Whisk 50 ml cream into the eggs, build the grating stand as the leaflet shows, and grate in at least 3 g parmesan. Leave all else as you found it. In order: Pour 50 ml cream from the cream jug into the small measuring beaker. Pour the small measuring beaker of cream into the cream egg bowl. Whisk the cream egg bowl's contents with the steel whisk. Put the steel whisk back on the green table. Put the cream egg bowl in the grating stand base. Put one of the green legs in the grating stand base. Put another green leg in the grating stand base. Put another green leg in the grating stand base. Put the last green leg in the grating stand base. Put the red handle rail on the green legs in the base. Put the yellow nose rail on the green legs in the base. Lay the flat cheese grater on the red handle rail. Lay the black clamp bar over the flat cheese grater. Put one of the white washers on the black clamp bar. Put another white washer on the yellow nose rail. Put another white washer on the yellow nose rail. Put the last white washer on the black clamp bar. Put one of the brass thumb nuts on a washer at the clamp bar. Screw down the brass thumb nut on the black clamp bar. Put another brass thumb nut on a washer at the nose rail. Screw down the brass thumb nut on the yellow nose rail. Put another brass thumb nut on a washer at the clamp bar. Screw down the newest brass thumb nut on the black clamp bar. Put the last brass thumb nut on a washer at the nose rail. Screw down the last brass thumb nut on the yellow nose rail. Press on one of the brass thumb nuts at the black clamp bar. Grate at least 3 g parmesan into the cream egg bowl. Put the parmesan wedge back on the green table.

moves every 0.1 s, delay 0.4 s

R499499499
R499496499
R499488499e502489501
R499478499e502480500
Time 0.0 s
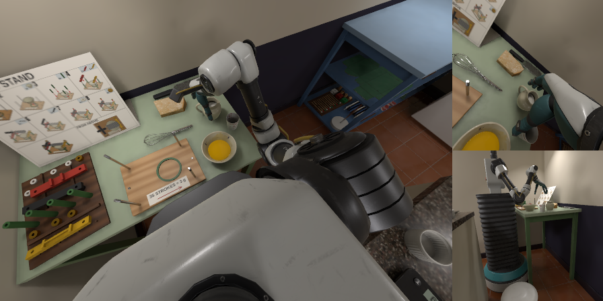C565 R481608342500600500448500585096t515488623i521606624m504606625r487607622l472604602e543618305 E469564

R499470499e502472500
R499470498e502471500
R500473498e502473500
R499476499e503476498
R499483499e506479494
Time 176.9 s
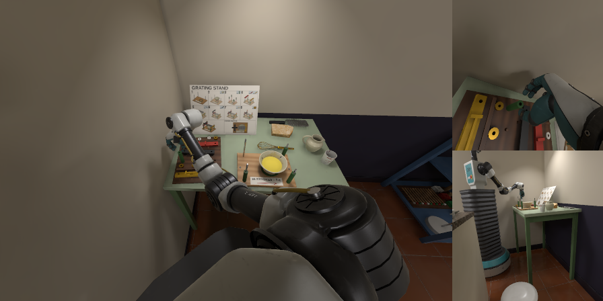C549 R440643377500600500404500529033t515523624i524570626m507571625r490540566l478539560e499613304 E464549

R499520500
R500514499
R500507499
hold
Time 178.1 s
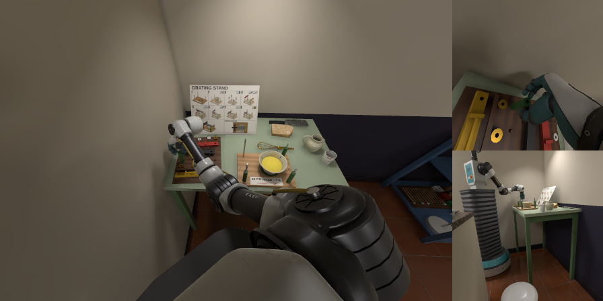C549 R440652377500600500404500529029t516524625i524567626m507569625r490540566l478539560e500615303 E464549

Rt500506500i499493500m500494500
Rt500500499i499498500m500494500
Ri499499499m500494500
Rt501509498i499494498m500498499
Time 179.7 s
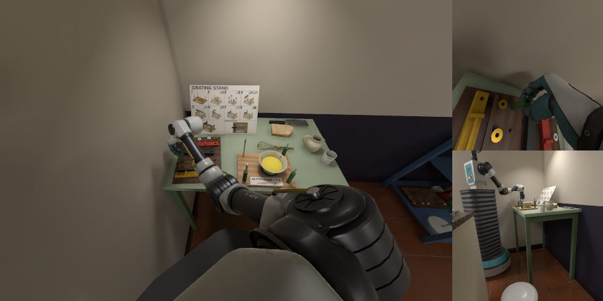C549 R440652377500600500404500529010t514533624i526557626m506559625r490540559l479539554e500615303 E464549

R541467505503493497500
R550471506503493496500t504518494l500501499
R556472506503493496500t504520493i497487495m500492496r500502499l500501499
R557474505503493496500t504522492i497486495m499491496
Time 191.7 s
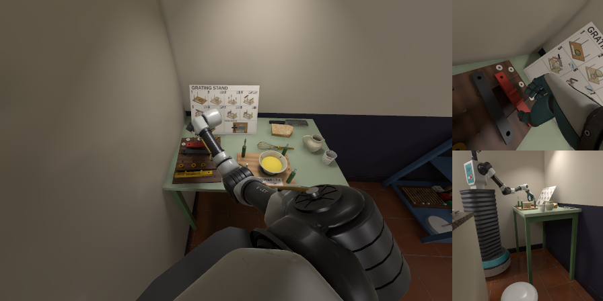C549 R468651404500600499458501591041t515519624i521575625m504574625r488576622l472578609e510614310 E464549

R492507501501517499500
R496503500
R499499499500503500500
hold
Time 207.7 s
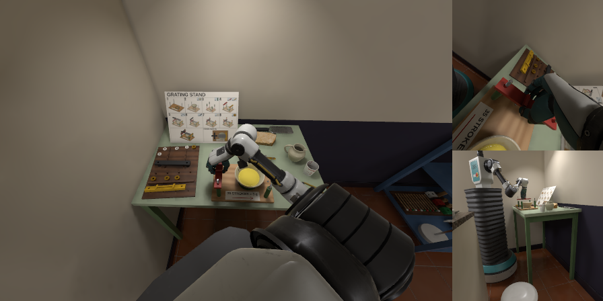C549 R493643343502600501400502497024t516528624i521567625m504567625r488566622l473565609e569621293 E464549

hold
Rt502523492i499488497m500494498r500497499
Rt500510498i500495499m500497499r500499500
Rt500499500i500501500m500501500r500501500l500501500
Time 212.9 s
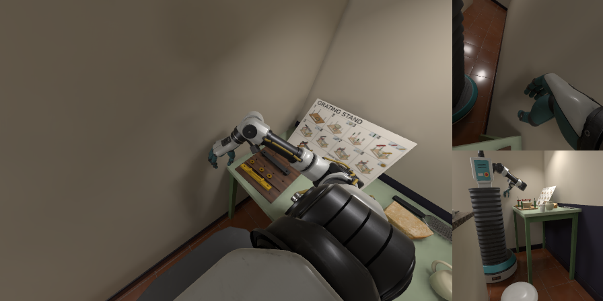C549 R498632345494600496403494478040t515519624i521574625m504574625r488574622l473577610e585600306 E464549

R554521511498485507500
R554522508497486507500
R554523506496486507500
R550528501496486508500
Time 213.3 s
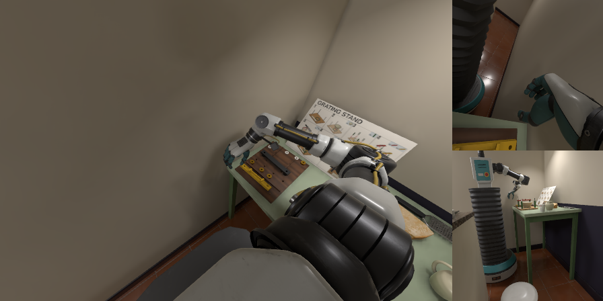C549 R514640350488599492409486462040t515519624i521574625m504574625r488574622l473577610e593585308 E464549

R543531497496486508500
R527523495497490505500
R511510497498494502500
hold
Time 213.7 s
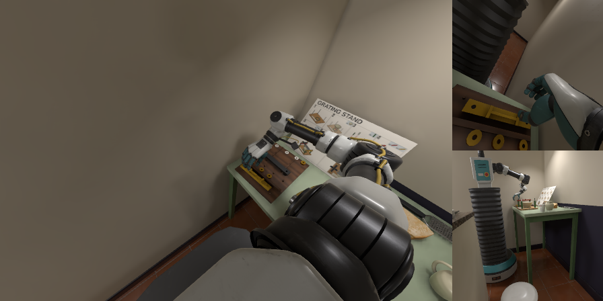C549 R537650354480597485420475445040t515519624i521574625m504574625r488574622l473577610e594585308 E464549

hold
hold
R489505503500499500500
R480512507500498500500
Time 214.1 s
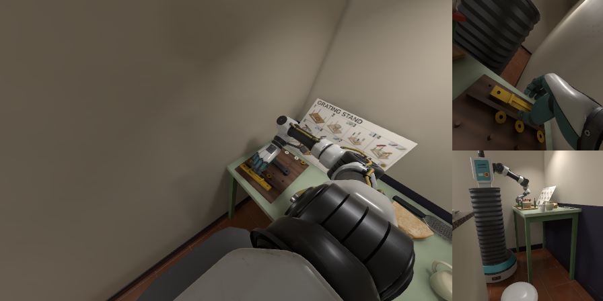C549 R544656353476595480427469439040t515519624i521574625m504574625r488574622l473577610e590591308 E464549

R478517505500497500500
R484517501
R492516497
R495513496
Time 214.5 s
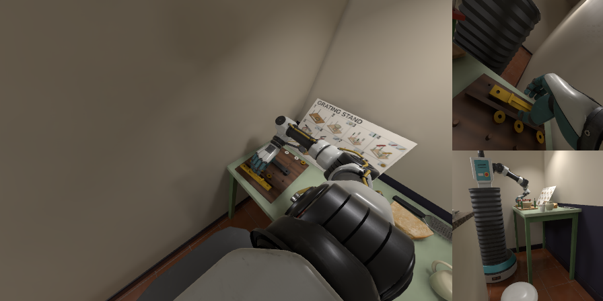C549 R541658354476595480428469438040t515519624i521574625m504574625r488574622l473577610e585597309 E464549

R498508497
R499505498
Rt500494501
hold
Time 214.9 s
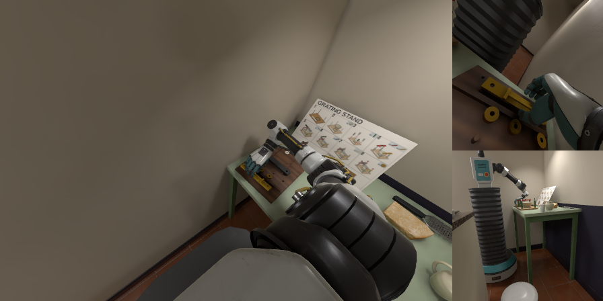C549 R537664354477595479429469437036t515524624i521574625m504574625r488574622l473577610e579603309 E464549

Rt500492501
Rt500501501i500495500m500495500r500495500l500496500
Rt500502500
Rt500503500i500495500m500495500r500495500
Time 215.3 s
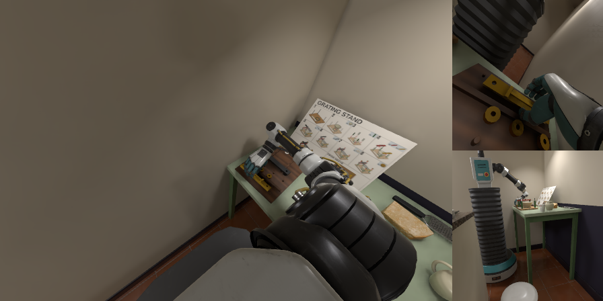C549 R537666354477595479429469437035t515525624i521574625m504574625r488574622l473577610e578604309 E464549

Rt500503500i500495500m500495500r500494500l500496500
Rt500497500i500495500m500495500r500494500l500496500
Rt500502500i500498500m500499500l500493500
Rt501513496i500494498m500498498
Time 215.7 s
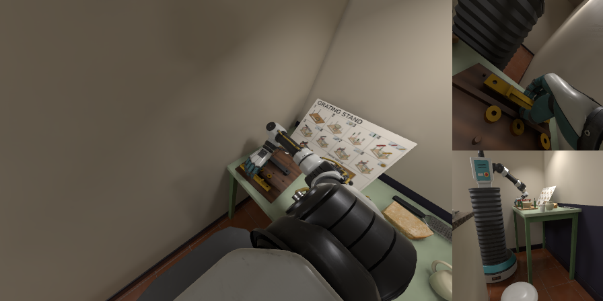C549 R537666354477595479429469437027t515527624i521569625m504569625r488570622l473573610e578604308 E464549

Rt502525492i499489497m500496498r500497499
Rt503527490i499487496m500494498r500496498
R499498499t502526491i499486496m500493498r500495498
Rl500499500
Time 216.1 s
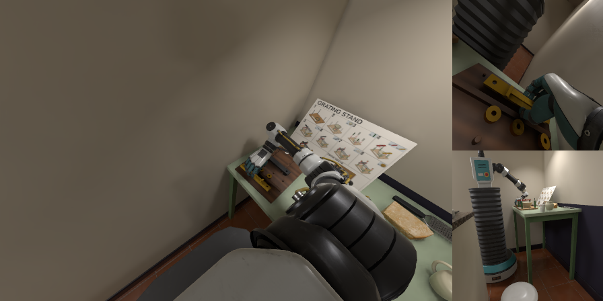C549 R537666354477595479429469437026t515527624i521567626m504567625r488566622l472567610e578604309 E464549

Rr500496499
hold
R499497499
R499489499
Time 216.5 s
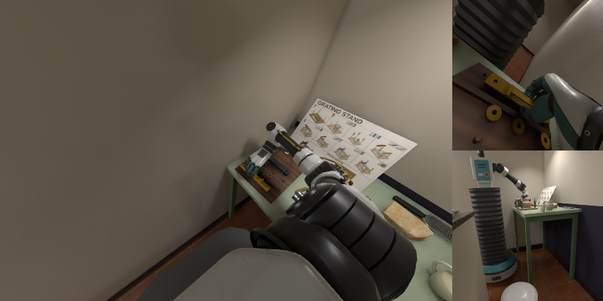C549 R537666354477595479429469437023t515529624i520567625m504567625r487566622l472565610e578604308 E464549

R499479499501501499500
R494468499502502497500
R486461498502504495500
R474456496502506493500
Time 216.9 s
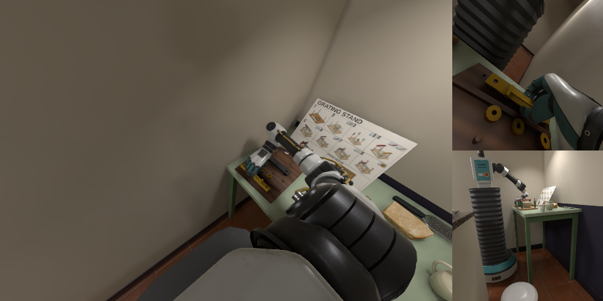C549 R536665354477595479429469437022t516530624i520567625m504567625r487566622l472564610e579604308 E464549

R465454493503507491500
R460454491503507491500
R459455490504507492500
R459454490504507492500
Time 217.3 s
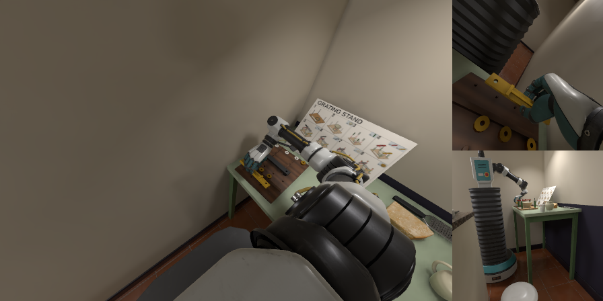C549 R534654354481596482426474439022t516530624i520567625m504567625r487565622l472564610e585597308 E464549

R461454488504508492500
R463454487505509491500
R467456487505509491500
R477470490504506494500t500525490i500485495r501496499
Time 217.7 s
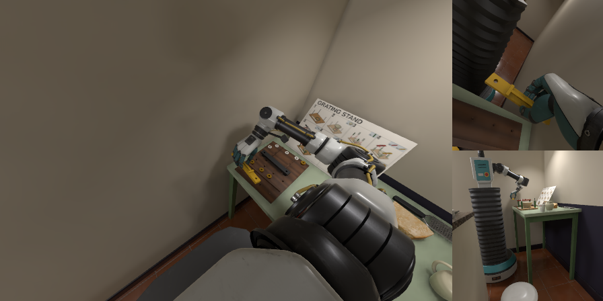C549 R520638351491599488418486445022t516530624i520567625m504567625r487565622l472564610e590589310 E464549

R489485495
hold
hold
Rt501522492i500486496m501492498l500498500
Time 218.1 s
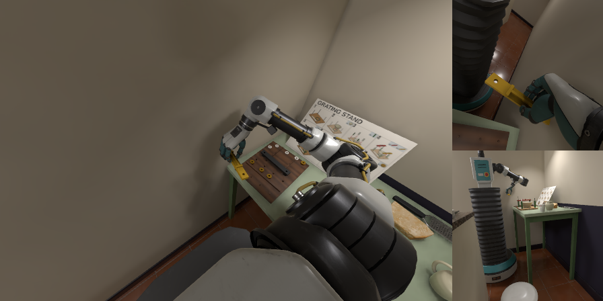C549 R507622347501600495412499453022t516530624i520567625m504567625r487565622l472564610e587589313 E464549

Rt503508498i500494499r500498500l500497500
Rt503507498i500493498m500497499r500498500l500497500
R498499499t500488507i500502503m500500503r500497501l500494500
Rt500489506r500497501l500494500 B500500497
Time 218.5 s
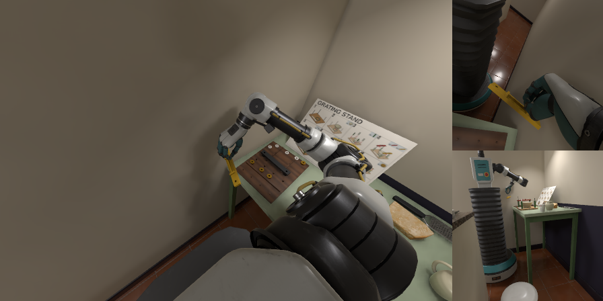C549 R506620346502600495411500454000t515549617i521557622m504560623r488562621l472564610e585590314 E464549

Rt500492505i500500502m500499502r500496500l500494500 B500500500
Rt500500501i500495500m500496500r500495500l500495500
Rt500503501i500494500m500495500r500495500
Rt500504500i500494500m500495500r500495500
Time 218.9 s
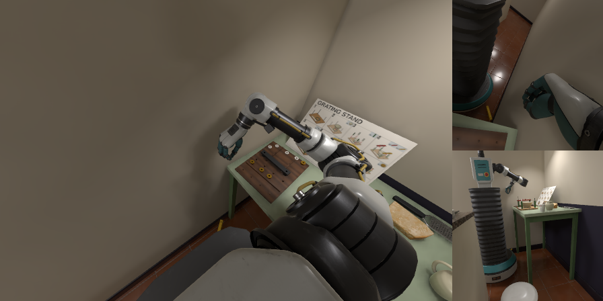C549 R506620346502600495411500454000t515544621i521558625m504558624r488559622l472559610e585590314 E464549

Ri500495500m500495500
Rt501510497i499493498m500497499
Rt502521491i499487494m500495497
Rt502522491i499488495
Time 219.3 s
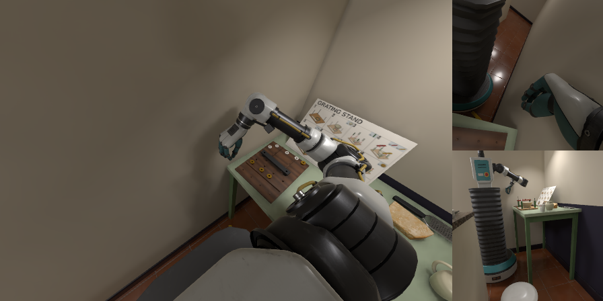C549 R506620346502600495411500454000t515541625i521554626m504554625r488554622l472553610e585590314 E464549

Rt503522491i499489495m500496498
Rt503515494i499494497m500497499
Rt502511495i499495498m500498499
Rt502509496i500497498m500498499
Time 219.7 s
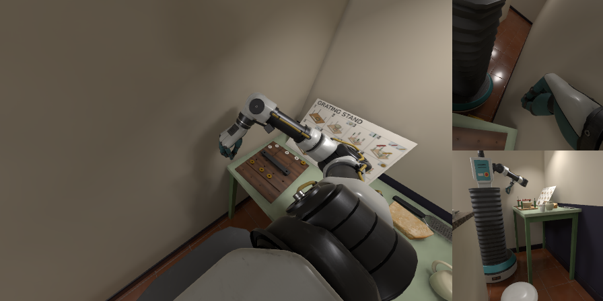C549 R506620346502600495411500454000t514543624i521549625m504551624r488551622l472553610e585590314 E464549

Rt502511495i500496498
Rt502516493i500494497m500497499
Rt502518492i499493497m500496499
Rt503520490i499492496m501495498
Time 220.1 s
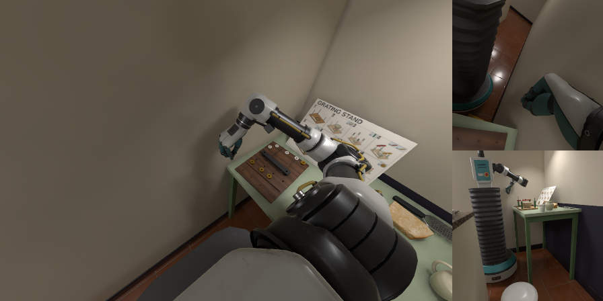C549 R506620346502600495411500454000t513543624i522549625m504551624r488551622l472553610e585590314 E464549

Rt502512495i499497498m501497499
Rt501505498i500501500m500499500
Rt500499500i500505501m500501500
hold
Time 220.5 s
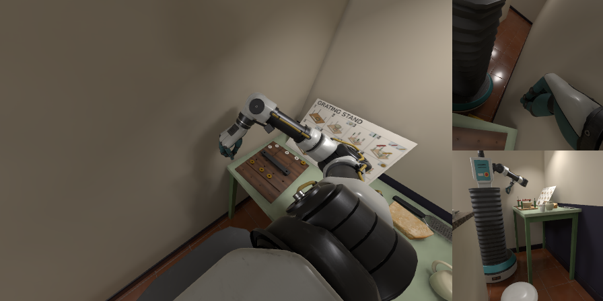C549 R506620346502600495411500454000t513545623i523547624m503551625r488551622l472553610e585590314 E464549

hold
R486509491500496500500i501503501
R473519483500492499500t500496500i502509502m500504501r499505501l499505500
R461528476499492499500t500482501i502520503m500511500r499516501l498513501
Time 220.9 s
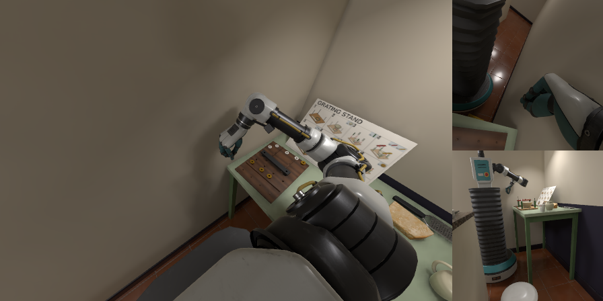C549 R506620346502600495411500454000t512543623i523548625m504552625r488551622l472553610e585590314 E464549

R458531474500495499500t500471501i503532503m499522501r499527501l499522501
R458534471500501500500t501473500i501527500m500523500r501520499l501523500
R461535469501507501500t501484500i499518498
R471527475501509501500t501494500i497507497r500505499l502508498
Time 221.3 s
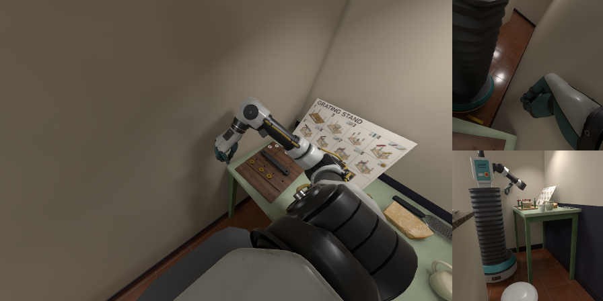C549 R499626341503600495415500448002t512538623i524554627m504556626r487557622l471558610e571607311 E464549

R485514486i498503498l501503499
Rt501501500
R500499500i499499499r500501500
Rt501501500
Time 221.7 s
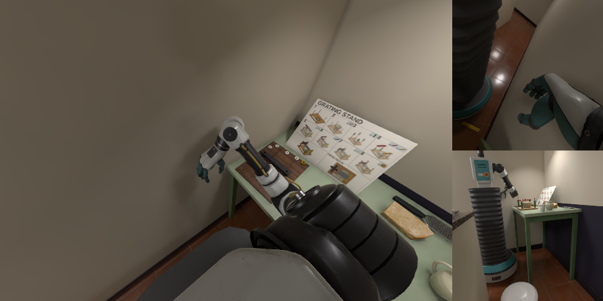C549 R486638332502600495413500452051t513513624i524579627m504578626r488577622l472580610e554624299 E464549

Ri499511500m500509500r500510500l502498501
Ri499506501m500511501r501512500l502510497
Rt501501500i500512499m500511500r500512500l500511497
Ri501512498m500510499r499512499l498510498
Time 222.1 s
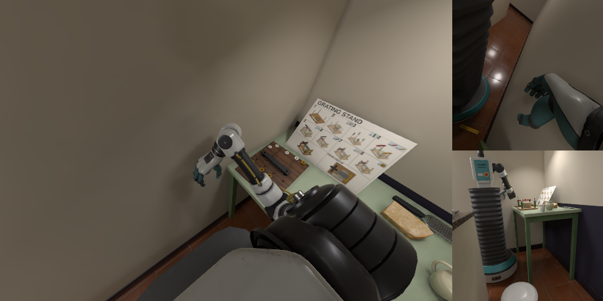C549 R484640331502600496411500454051t514513624i522580626m504579626r487580622l472582609e548628293 E464549

Ri502512498r498512498l496509497
Ri502512497r498512498l496509497
Ri501512497r499512497l497509496
Ri501512496r499512497l497509495
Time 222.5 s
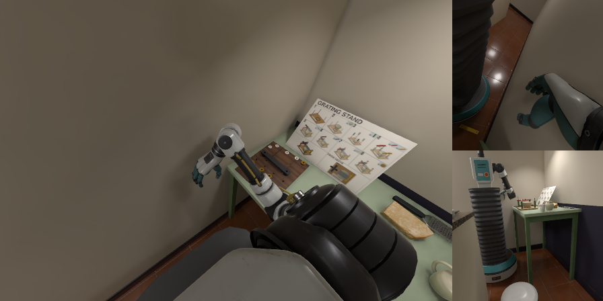C549 R484640330502600496411500454062t515514624i521591626m504591626r488592622l474591607e548628293 E464549

Ri501512495r499512496l498507496
Ri501511495r499511495l498507495
Ri501511494r499511495l498507495
Ri501511494r499511494l498507495
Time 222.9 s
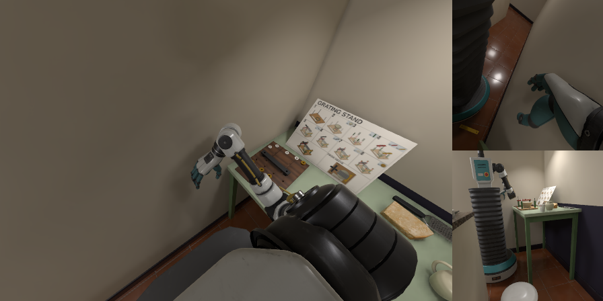C549 R484640331502600496411500454073t515514624i523609622m504596625r485610618l469603603e548628293 E464549

Ri501510493r499511494l497507494
R499499499i501510493r499510493l498506495
R499512493i501508493r499509494l498504496
R500533484i501508493r499507495l499504495
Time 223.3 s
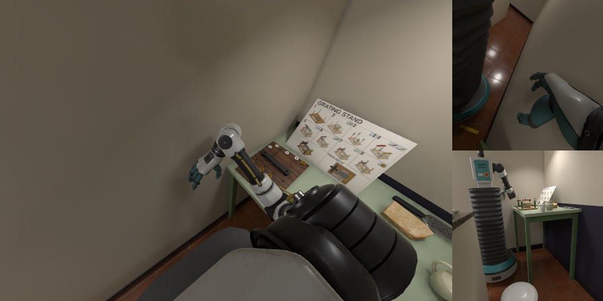C549 R484640331502600496411500454080t515515624i525623615m504596625r484624612l466612596e548628293 E464549

R502550474500499499500i501507493r500505496
R504553467501499499500i501508492r500504497l499504495
R507552464i501506493r500504497l499504496
R510550464l499503497
